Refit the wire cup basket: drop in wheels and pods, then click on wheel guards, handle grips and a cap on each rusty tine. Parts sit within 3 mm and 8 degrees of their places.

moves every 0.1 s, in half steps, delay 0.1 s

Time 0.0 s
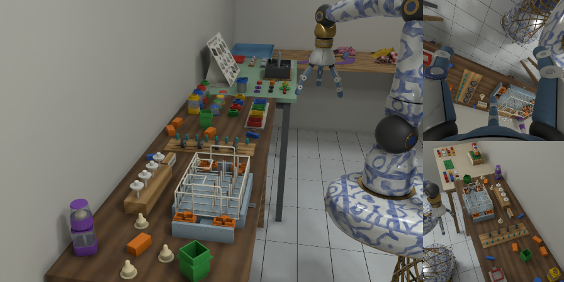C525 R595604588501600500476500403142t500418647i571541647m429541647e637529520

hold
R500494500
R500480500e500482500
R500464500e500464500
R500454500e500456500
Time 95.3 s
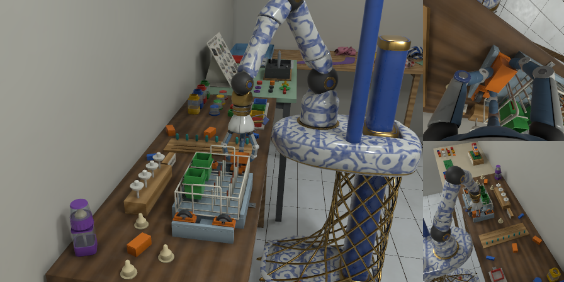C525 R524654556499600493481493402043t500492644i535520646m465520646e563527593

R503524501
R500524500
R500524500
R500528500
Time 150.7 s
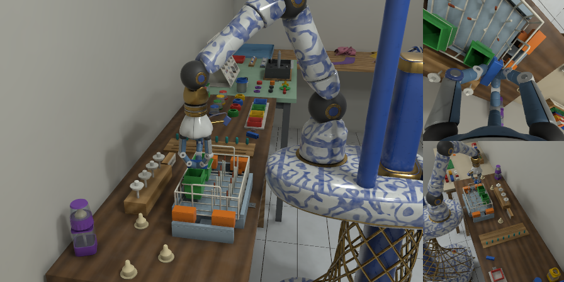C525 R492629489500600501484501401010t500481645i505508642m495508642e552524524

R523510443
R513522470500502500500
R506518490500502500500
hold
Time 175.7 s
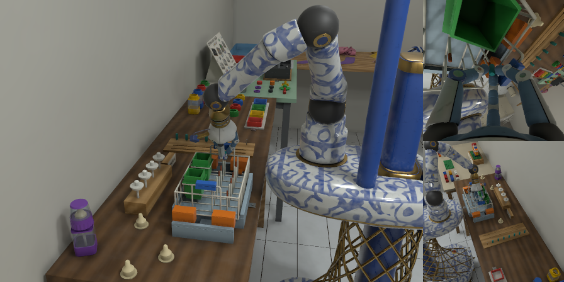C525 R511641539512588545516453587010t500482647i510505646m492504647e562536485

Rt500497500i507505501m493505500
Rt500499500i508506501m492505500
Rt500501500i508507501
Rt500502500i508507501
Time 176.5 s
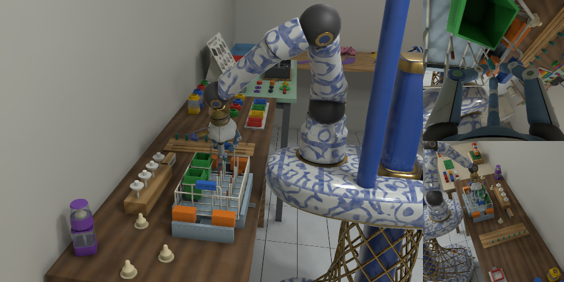C525 R510639538512588545516453587024t500481647i520510647m484509647e564535485

hold
R500498504494500501500t500502500i500503501m502499500
R501498506489500504500t500505500i496499500m504497500
R500500509488500507500t500505500i495499500m504497500
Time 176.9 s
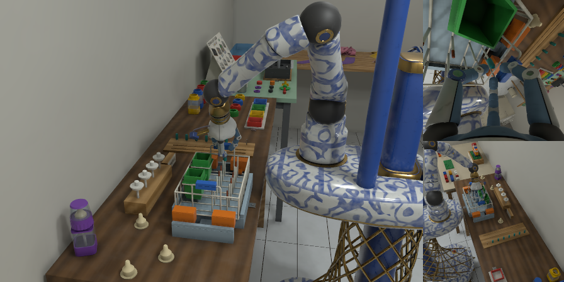C525 R510639538511590543516456588022t500482647i519510647m485509647e564534486

R501502506488500507500t500505500i495499500m505497500
R502502508487500505500t500505500i495499500m505497500
R500500509489500504500t500505500i495499500m505497500
R501500506492500502500t500505500i495500501m505497500
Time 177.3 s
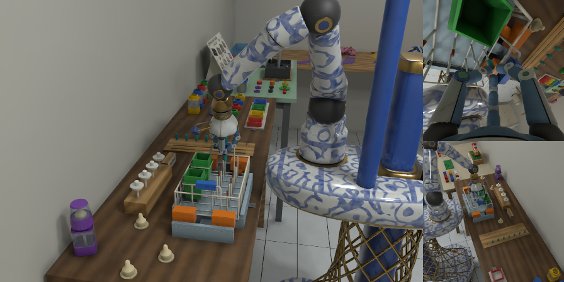C525 R510639540506594534518466592007t500490647i513504646m491505647e565528495

Rt500505500i495501501m505497500
Rt500505499i494500500m504498499
R502502503500502500500t500504499i493500499m504498499
R502510503t500503499i493499499
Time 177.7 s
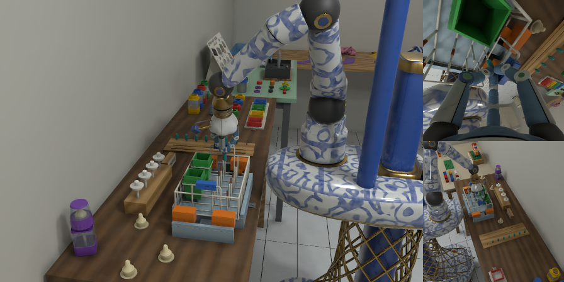C525 R510639540506594532518467593001t500493647i510503647m493504648e565528496

R503520505i497501499m504498498
R501526506t500506497i494500497m507496496
R502526508t500508497i491498495m510493494
R502524512t500506498
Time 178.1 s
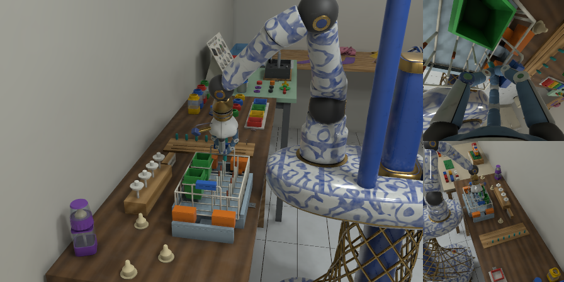C525 R510641539505595532518468593000t500496645i508505647m495506648e563529495

hold
R503520514
hold
R502518512t500504499
R501502506t500498500i497498497m503495496
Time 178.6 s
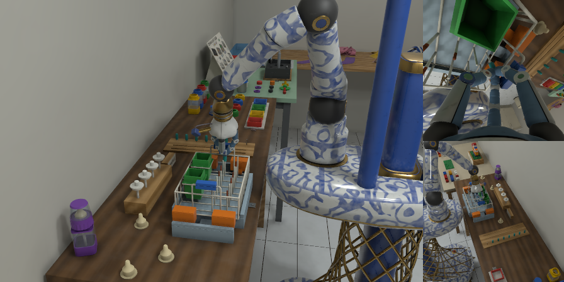C525 R510641539505595532518468593000t500497645i508505647m495507648e563529495

R500480496500500500500t500486501i507504499m491501498
R496446481t500480501i513508500m484507499
R496416477t500482501i513509501m484508500
R499406503498500501500t500490500
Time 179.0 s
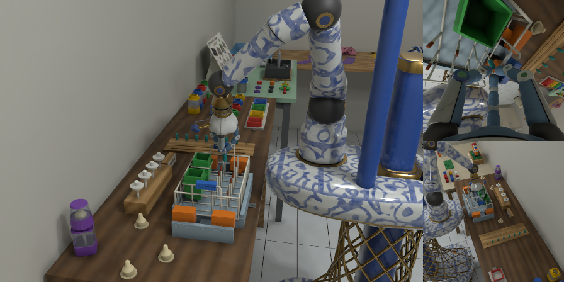C525 R510636537505595531519468593014t500484646i513507646m488507646e568527497

R506412538494500501500
R515454579491500500500i502501500
R519496606488500500500
R519520611489500501500
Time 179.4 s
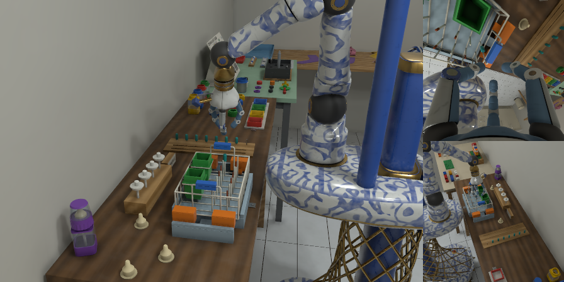C525 R512620547504597526519474595036t500474646i522513647m477513646e577518515

R518524609489500501500
R520524604491500500500e472498548
R518524600492500502500e451508503
R515526600492500502500e432514497
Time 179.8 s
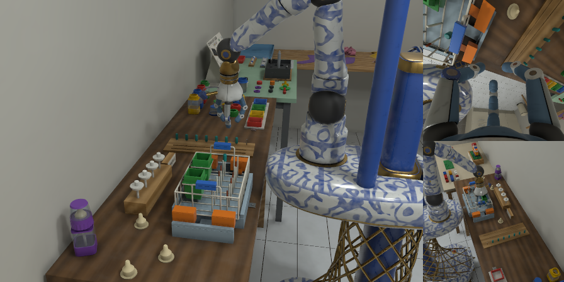C525 R516625570503598517519483597036t500474646i522513647m477513646e570518525

R515528604492500502500e426518519
R519528611490502503500e422522540
R522530616489502504500e419528560
R523534618489500501500e423536576
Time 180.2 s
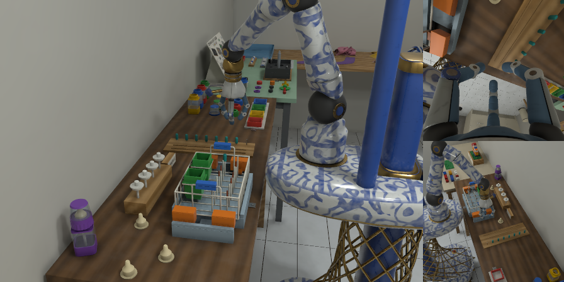C525 R520631593502600509520491598036t500474646i522513647m477513646e553523533

R521548614489500501500e427546590
R520562599490500503500e436552594
R515574570495500503500
R509578541
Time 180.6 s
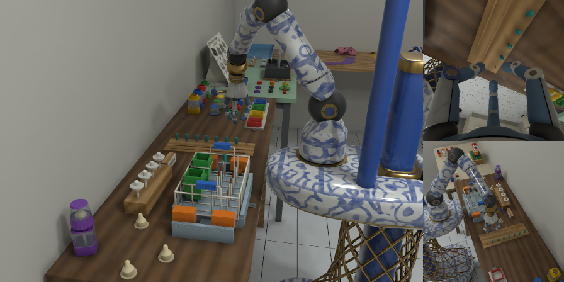C525 R524641613501600501519499598036t500474646i522513647m477513646e541531548

R506564519501500502500
R504544507
R503524501
hold
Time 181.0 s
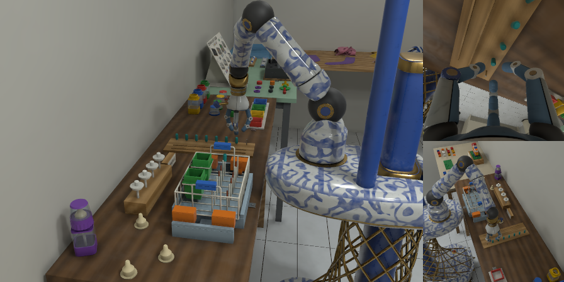C525 R525656619500600500519500598036t500474646i522513647m477513646e534539558

hold
hold
hold
R500514500t500502500i498498500m502499500
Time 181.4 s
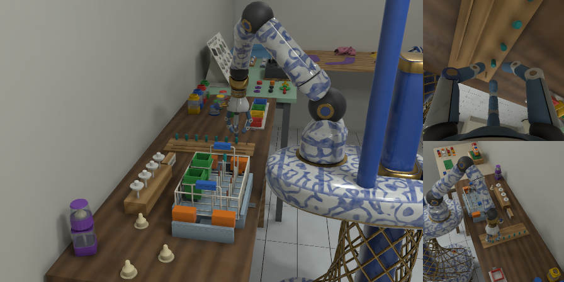C525 R525656619500600500519500598036t500474646i522513647m477513646e535539558

R499530503t500505500i496497500m504498500
R500536504
R501530502499500498500t500505500i495498500m504498500
R500516500t500504500i495498500m504498500
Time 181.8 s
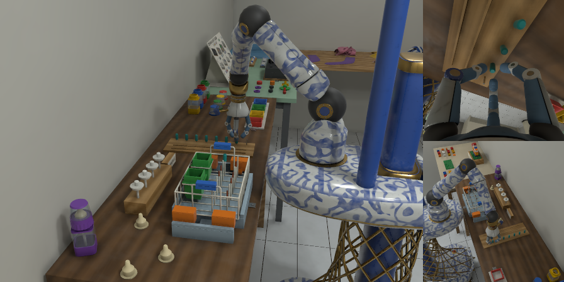C525 R525662619500600500519500598028t500479646i519511647m481511647e533542561

R500506500t500504500i495498500m504498500
Rt500504500i496497500m504497500
Rt500504500i496497500m504497500
Rt500504500i495497500m504497500
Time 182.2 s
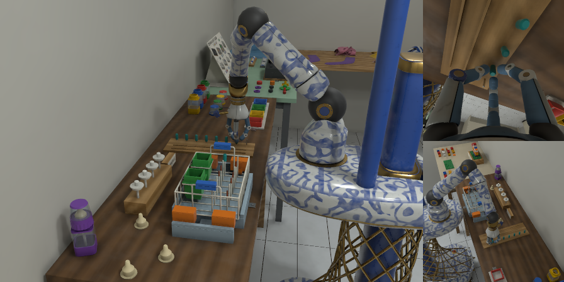C525 R525664619501600500519500598017t500484646i514508647m485509647e532544562

Rt500505500i495497500m505498500
Rt500499500i497498500m505498500
Ri500500499m505497500
Rm505497500
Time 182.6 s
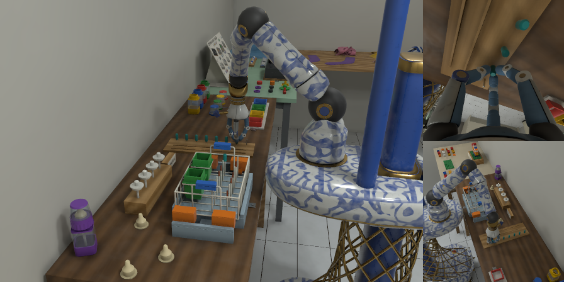C525 R525664619500600500519500598010t500484647i511506647m491506647e532543562

Rm503498499
Rt500505498i493496497m505497497
Rt500508497i490494496m507496495
R500496500t500507497i491495496
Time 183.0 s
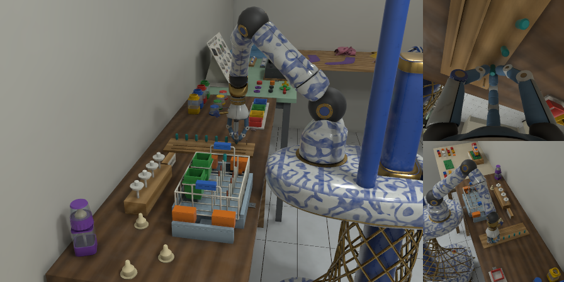C525 R525664619500600500519500598007t500485646i510506647m493504646e532544562

R500478500t500507497i491494495m507496495
R501454497t500508496i491493494m508495494
R498428488500498500500m508495495
R496414472500496500500i490493494
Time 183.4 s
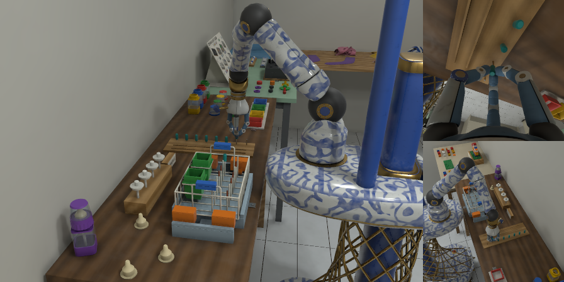C525 R525657618500600500519500598006t500486646i509506646m493504645e534541560

R493418439499490498500t500510496i489492494m510494495
R491432408499484498500t500511495i488491492m511494493
R489450387499482498500m512493493e562450419
R488464378499480498500i488490492e570456428
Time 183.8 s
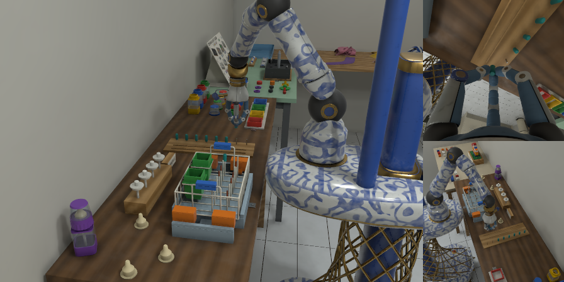C525 R523639600500600500509499600005t500486646i508506646m494504646e548526541

R486470374499478498500m510493493e582460442
R486472374497478499500e591466462
R488470373497478499500e597470484
R491470374497478499500
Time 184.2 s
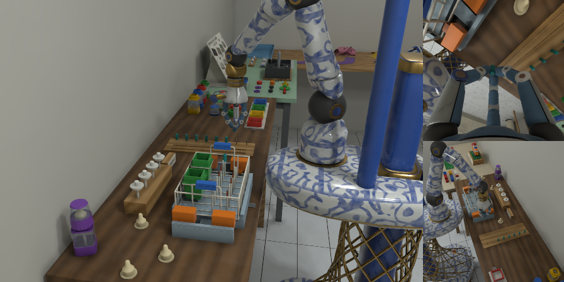C525 R520634577500600501495500600005t500486647i508506646m494504645e562520533

R492470373498478501500
R492470373498478501500
R498472375499480498500
R504480378499480498500
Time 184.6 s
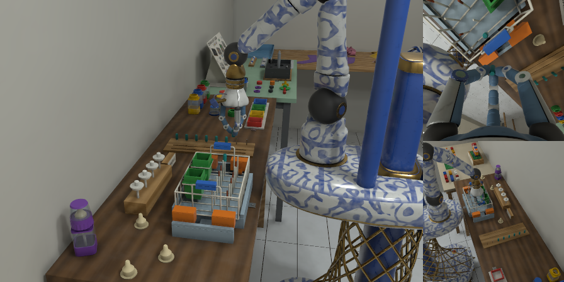C525 R518627546500600501477499597005t500486647i508506646m494504645e583516539

R510510400497484499500
R510540428497488499500
R503552461t500512494i489489492m509493494
R502546487
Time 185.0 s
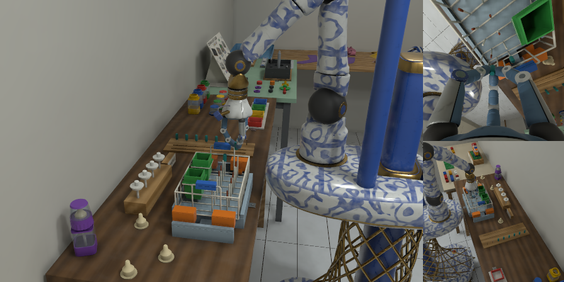C525 R519631531500600501468499595005t500486647i508506646m494504645e582516536

R502526499
hold
Rt500509496i493491495m504496497
hold
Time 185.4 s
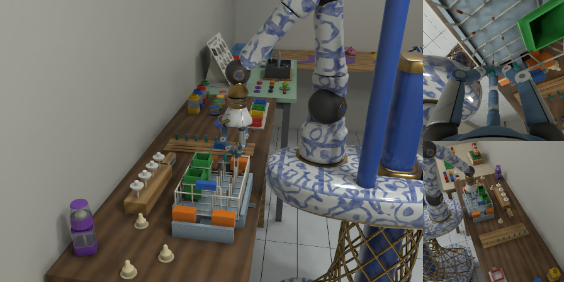C525 R519636530500600500468500595005t500486647i508506646m494503646e577516531

hold
R502510503493500504500m506496496
R503520505488500507500
R501520506491500505500
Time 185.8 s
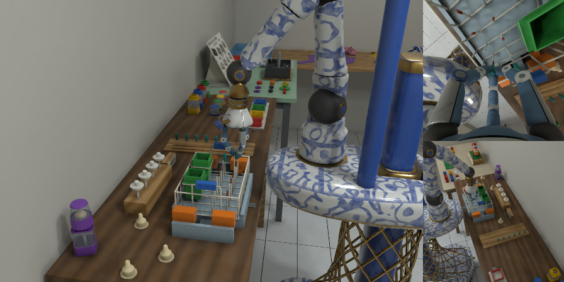C525 R520638530498600496468504595006t500485647i509506646m493503646e577517532

R499520503
R500522500
R501524502
R501516502
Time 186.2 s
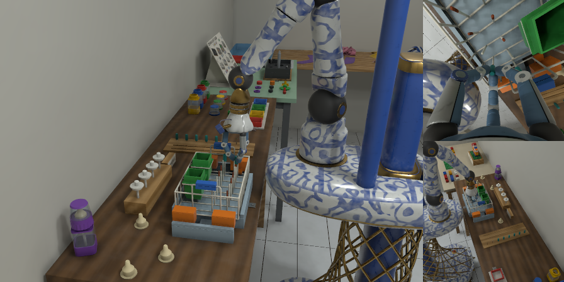C525 R519643531497600494468505595006t500485647i509506646m493504646e574517529

Rt499510495m505496497
hold
R500500500
hold
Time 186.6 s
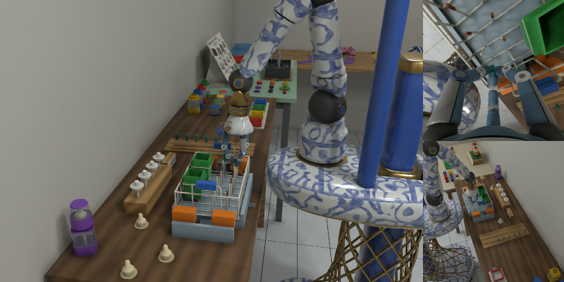C525 R520644531497600494468505595006t500486647i509506647m493504646e572518528

Rt499507497i494493496m504497498
Rt500502499i498498499m501499499
Rt500499500i501500500m499500500
Rt500499500i501501500m499501500
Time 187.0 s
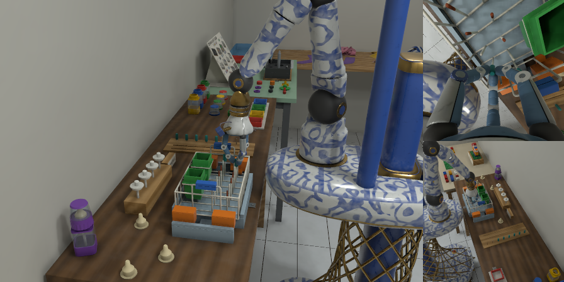C525 R520644531497600494468505595008t500484647i510506647m492504646e571518528

Rt500499500i502501500m498501500
Rt500498500
Rt500495500i506503500m494504500
Rm493504500
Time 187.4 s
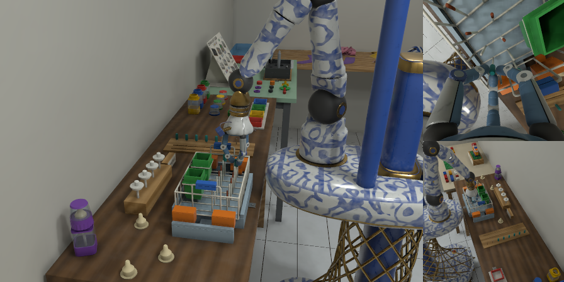C525 R520644531497600494468505595012t500482647i512507647m491505646e571518528

Rt500499500
Rm496502501
hold
hold
R500484496505500497500t500506500i495497500m505498500
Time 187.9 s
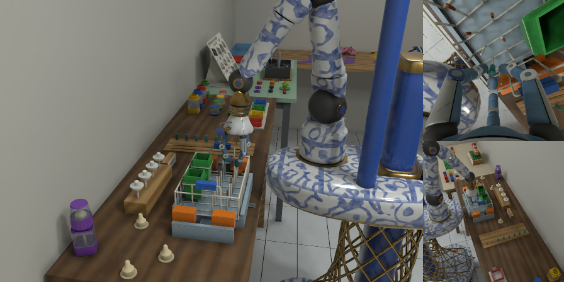C525 R520644531497600494468505595022t500480647i516510647m484509647e571518528

R499470494510500494500
R500478496510500497500t500506500i495497500m505497500
Rt500506500i495496500m505497500
Rt500506500i495497500m505497500
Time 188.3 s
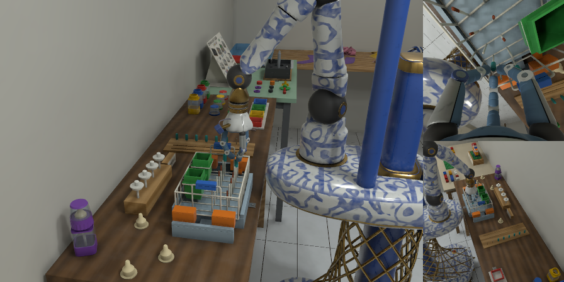C525 R520640530499600500468500595012t500486647i512507647m488507647e574517529

Rt500506499i494497499m505497499
Rt500506499i494497499m505497499
Rt500505497i493496496m506496496
Rt500510495i487492492m513492492
